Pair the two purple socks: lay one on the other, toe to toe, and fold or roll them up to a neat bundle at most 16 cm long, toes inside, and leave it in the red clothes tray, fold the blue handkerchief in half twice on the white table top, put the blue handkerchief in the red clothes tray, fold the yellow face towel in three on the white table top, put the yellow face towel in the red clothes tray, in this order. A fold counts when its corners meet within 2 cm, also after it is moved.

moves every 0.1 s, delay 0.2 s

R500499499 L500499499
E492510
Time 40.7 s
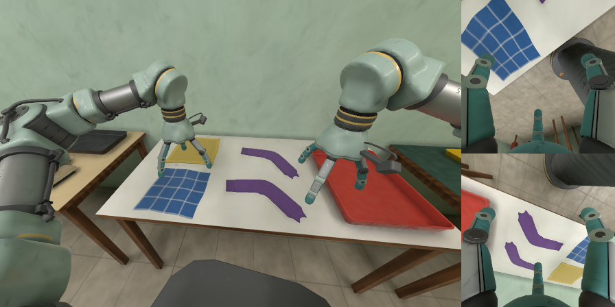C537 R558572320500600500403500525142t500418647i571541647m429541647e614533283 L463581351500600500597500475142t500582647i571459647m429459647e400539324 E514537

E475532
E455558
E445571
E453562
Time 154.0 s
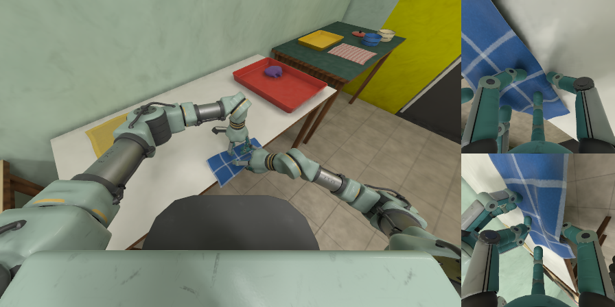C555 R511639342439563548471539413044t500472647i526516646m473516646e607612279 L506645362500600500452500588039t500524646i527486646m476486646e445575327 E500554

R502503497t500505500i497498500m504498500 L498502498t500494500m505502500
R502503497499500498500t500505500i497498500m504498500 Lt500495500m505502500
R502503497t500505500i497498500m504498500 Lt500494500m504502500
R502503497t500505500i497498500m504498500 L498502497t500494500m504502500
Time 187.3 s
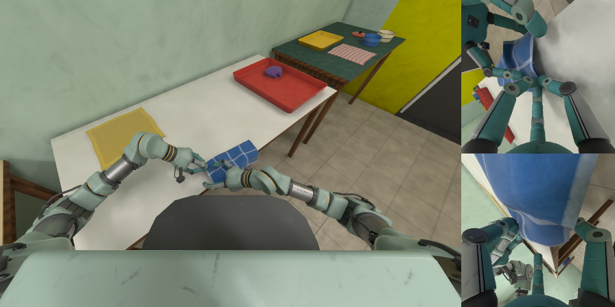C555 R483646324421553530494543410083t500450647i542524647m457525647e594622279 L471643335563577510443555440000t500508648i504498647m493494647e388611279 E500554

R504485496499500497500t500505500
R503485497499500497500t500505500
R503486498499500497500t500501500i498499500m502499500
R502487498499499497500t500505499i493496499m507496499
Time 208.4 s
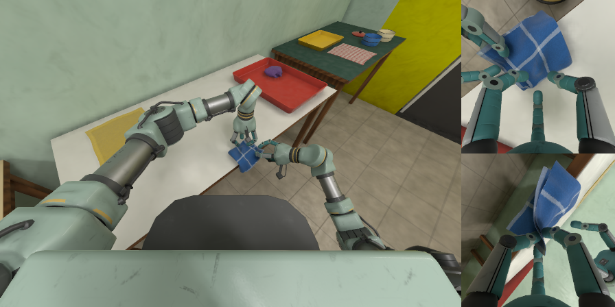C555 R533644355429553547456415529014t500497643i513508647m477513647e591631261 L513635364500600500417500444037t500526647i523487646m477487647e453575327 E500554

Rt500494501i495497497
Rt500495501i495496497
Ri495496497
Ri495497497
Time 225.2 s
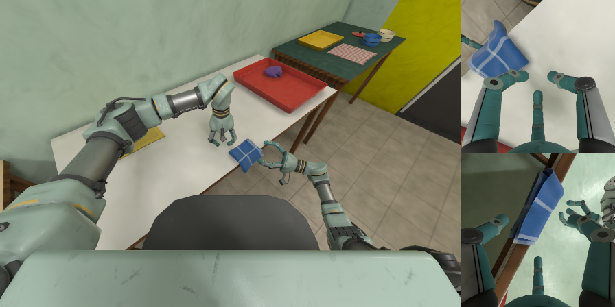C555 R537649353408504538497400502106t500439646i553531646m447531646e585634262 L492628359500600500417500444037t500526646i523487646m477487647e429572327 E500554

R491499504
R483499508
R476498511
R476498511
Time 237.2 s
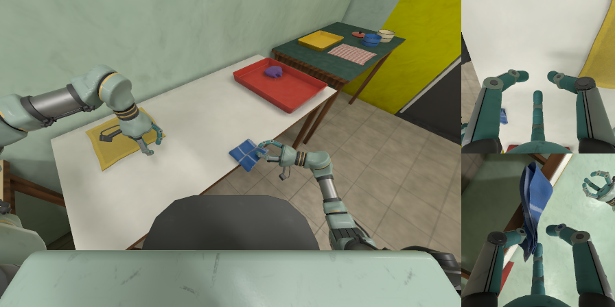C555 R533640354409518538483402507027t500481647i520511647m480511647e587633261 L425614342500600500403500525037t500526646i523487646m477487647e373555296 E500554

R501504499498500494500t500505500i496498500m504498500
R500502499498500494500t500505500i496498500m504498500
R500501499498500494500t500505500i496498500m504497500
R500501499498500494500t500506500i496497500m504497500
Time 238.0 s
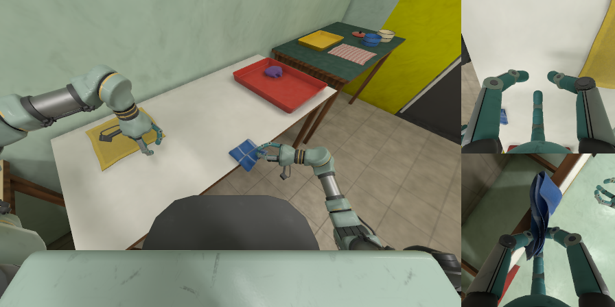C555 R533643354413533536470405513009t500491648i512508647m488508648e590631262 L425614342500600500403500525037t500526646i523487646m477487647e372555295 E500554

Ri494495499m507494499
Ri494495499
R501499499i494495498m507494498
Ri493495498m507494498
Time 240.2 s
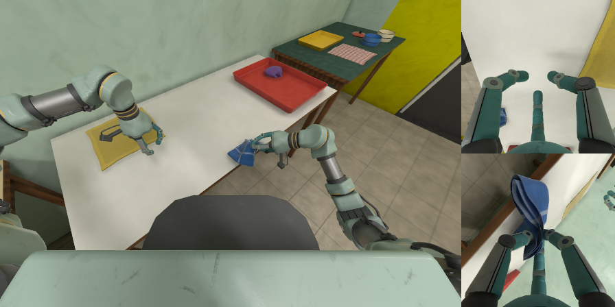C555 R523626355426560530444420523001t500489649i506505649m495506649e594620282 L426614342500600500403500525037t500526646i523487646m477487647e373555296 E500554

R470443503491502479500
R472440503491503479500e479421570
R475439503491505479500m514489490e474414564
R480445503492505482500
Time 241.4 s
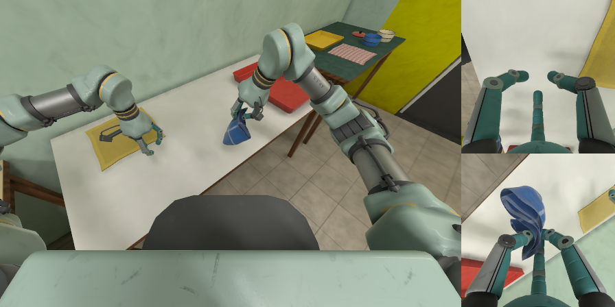C555 R507591357464591518418460541001t500489649i507505649m496505649e581575321 L426614342500600500403500525037t500526646i523487646m477487647e373555295 E500554

B500499500
B502496503
B505490507
B509483512
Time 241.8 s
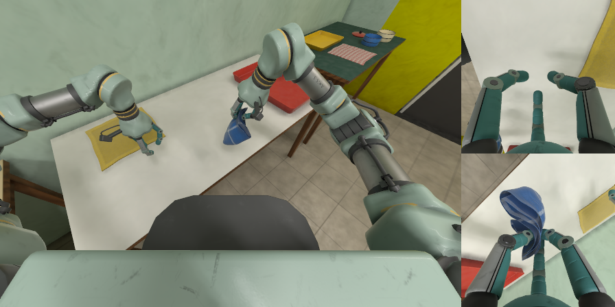C555 R507591357464591518418460541001t500489649i507505649m496505649e581575321 L426614342500600500403500525037t500526646i523487646m477487647e373555295 E500554

B512476516
B516470521
B519464526
B522458530
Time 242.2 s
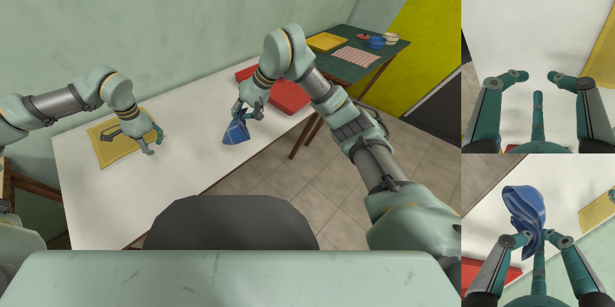C555 R507591358464591518418460541001t500489649i507505649m496505649e584575323 L426614342500600500403500525037t500526646i523487646m477487647e375555296 E500554

B524453533
B527448536
B529445539
B532441542
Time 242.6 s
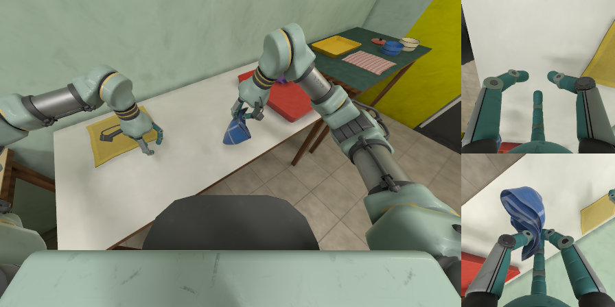C555 R507591357464591518418460541001t500489649i507505649m496505649e582575321 L426614342500600500403500525037t500526646i523487646m477487647e374555296 E500554

B533438544
B535435546
B536434547
B537433548
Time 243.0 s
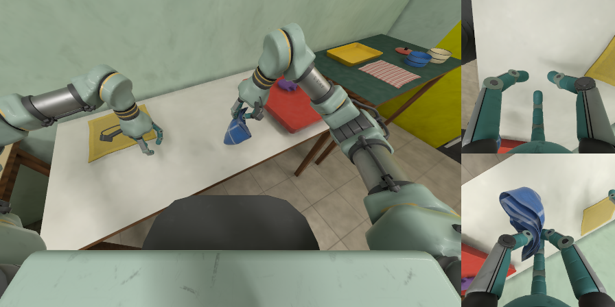C555 R507591358464591518418459541001t500489649i506505649m496505649e582575321 L426614342500600500403500525037t500526646i523487646m477487647e373555296 E500554

B537432548
B537432548
B536433548
B535435547
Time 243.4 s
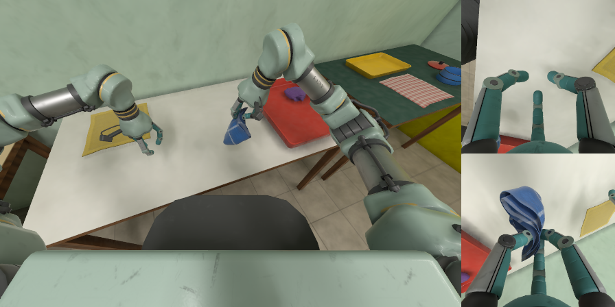C555 R506591357464591518418459541001t500489649i506505649m496505649e581575321 L426614342500600500403500525037t500526646i523487646m477487647e373555296 E500554

B534437545
B533439543
B530443540
B528447538
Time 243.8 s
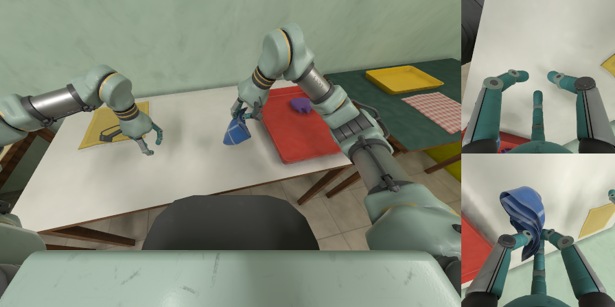C555 R506591357463591518418459541001t500489649i506505649m495505649e582575324 L425614342500600500403500525037t500526646i523487646m477487647e374555295 E500554

B526451534
B523456531
B520461527
B517467523
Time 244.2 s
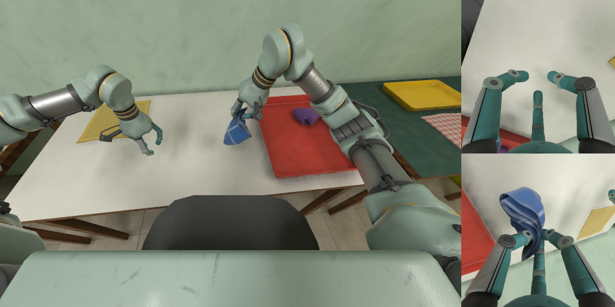C555 R506591357463591518418459541001t500489649i506505649m495505649e581575321 L425614342500600500403500525037t500526646i523487646m477487647e372555295 E500554

B514473519
B510480514
B506487510
B503494505
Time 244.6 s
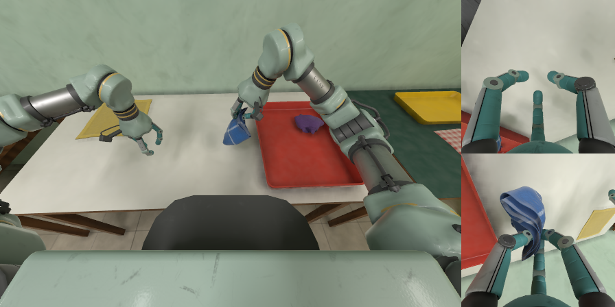C555 R506591357463591518418459541001t500489649i506505649m495505649e580575320 L425614341500600500403500525037t500526646i523487646m477487647e372555295 E500554

hold
hold
hold
hold
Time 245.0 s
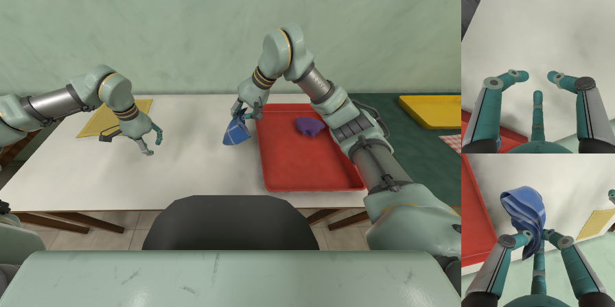C555 R506591357463591518418459541001t500489649i506505649m495505649e581575321 L425614341500600500403500525037t500526646i523487646m477487647e372555295 E500554

hold
hold
hold
hold
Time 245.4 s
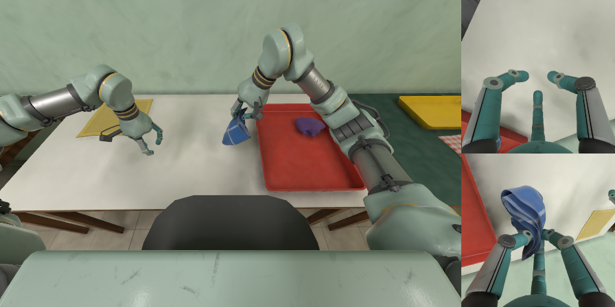C555 R507591357464591518418460541001t500489649i506505649m495505649e581575321 L426614342500600500403500525037t500526646i523487646m477487647e373555295 E500554

hold
hold
hold
hold
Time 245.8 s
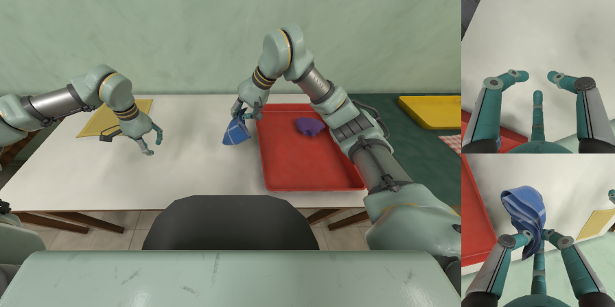C555 R507591357464591518418460541001t500489649i506505649m495505649e581575321 L426614342500600500403500525037t500526646i523487646m477487647e373555295 E500554

hold
hold
hold
hold
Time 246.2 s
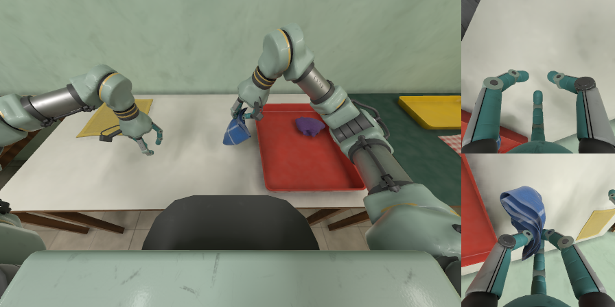C555 R507591357464591518418459541001t500489649i506505649m495505649e581575321 L426614342500600500403500525037t500526646i523487646m477487647e373555295 E500554

hold
hold
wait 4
R509500504503490499500
R516500509506480499500
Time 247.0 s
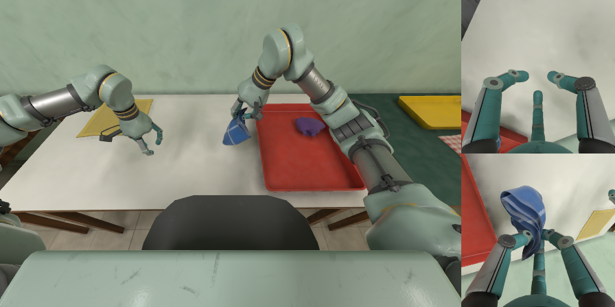C555 R507591357464591518418459541001t500489649i506505649m495505649e581575321 L426614342500600500403500525037t500526646i523487646m477487647e373555295 E500554

R524501515509469498500
R527501517511464498500
R529502519512462498500
R529502519512462498500
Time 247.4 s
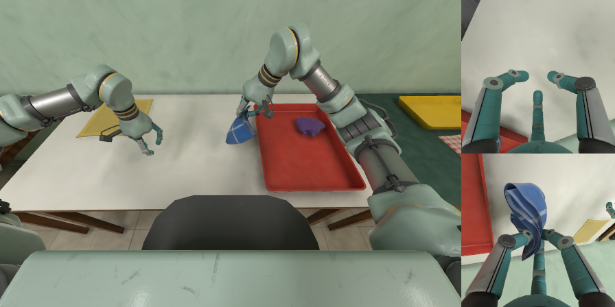C555 R512592361461591514410459514001t500489649i506505648m495506649e587573319 L426614342500600500403500525037t500526646i523487646m477487647e373555295 E500554

R529501519512462497500
R528501519512462497500
R528501518513461497500
R528502518512461497500
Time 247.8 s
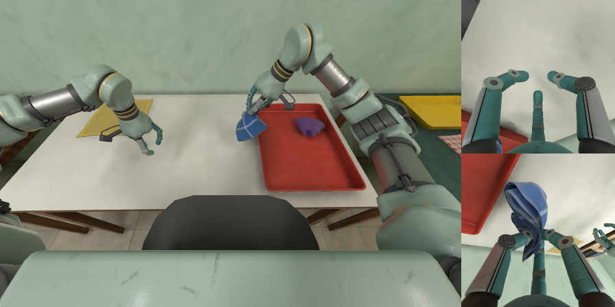C555 R520593367459591510411462475001t500489649i506505648m495505649e591570318 L426614342500600500403500525037t500526646i523487646m477487647e373555295 E500554

R529502518513461497500
R529503519512461497500
R528503519512461498500
R528504519512461497500
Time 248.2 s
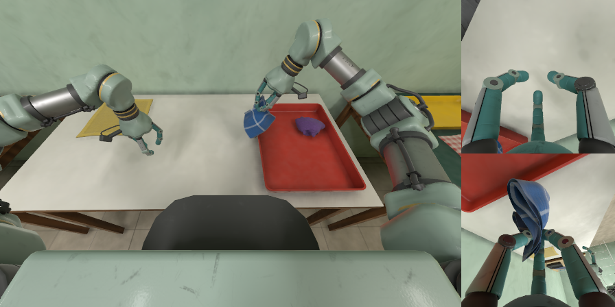C555 R529594373459591504430471435001t500489649i506505648m495505649e594564318 L426614342500600500403500525037t500526646i523487646m477487647e373555295 E500554

R527504518512461497500
R527504518513461497500
R527505518513461497500
R528506518512461497500
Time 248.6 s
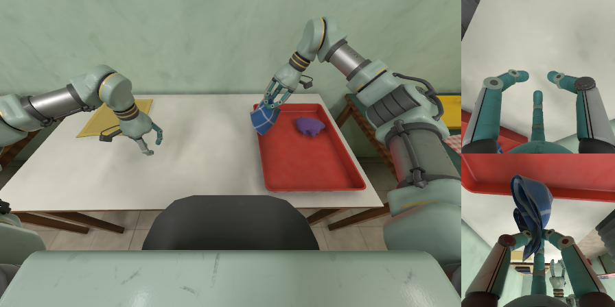C555 R540596380462592497470485406001t500489649i506505648m495505649e593556319 L426614342500600500403500525037t500526646i523487646m477487647e373555295 E500554

R528506518512461497500
R527506517512462497500
R526505517512463498500
R524504515511467498500
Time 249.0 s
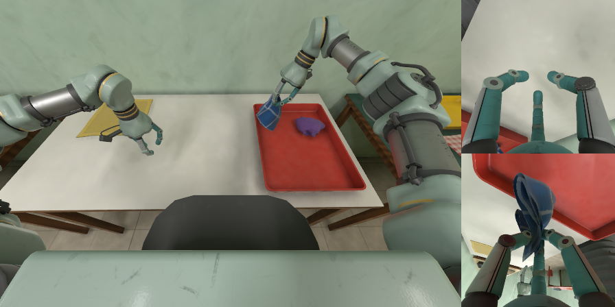C555 R549599386467594494512498401001t500489649i506505648m496505649e588551321 L426614342500600500403500525037t500526646i523487646m477487647e373555295 E500554

R517502509508477498500
hold
R503499499502495499500
hold
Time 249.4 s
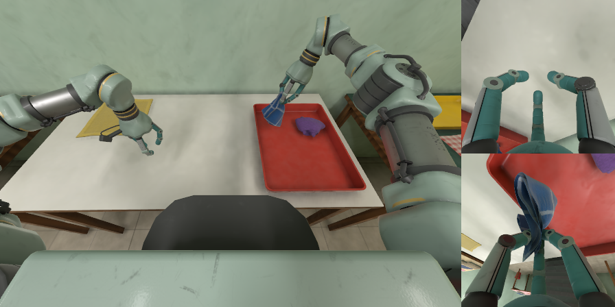C555 R555600390471595494541507409001t500489649i506505648m496505649e582548323 L426614342500600500403500525037t500526646i523487646m477487647e373555295 E500554

hold
hold
hold
hold
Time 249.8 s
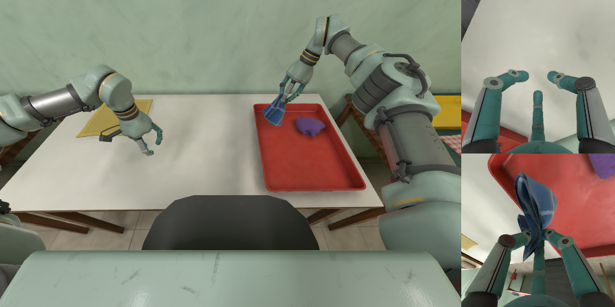C555 R555600391471596494542507410001t500489649i506505648m496505649e582548324 L426614342500600500403500525037t500526646i523487646m477487647e373555295 E500554

hold
R500500496
hold
R500500496
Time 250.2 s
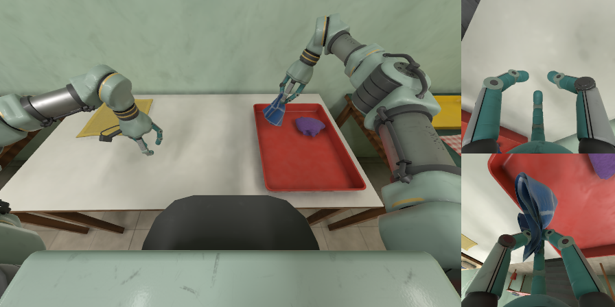C555 R555600390471596494542507409001t500489649i506505648m496505649e582548324 L426614342500600500403500525037t500526646i523487646m477487647e373555295 E500554

hold
hold
hold
hold
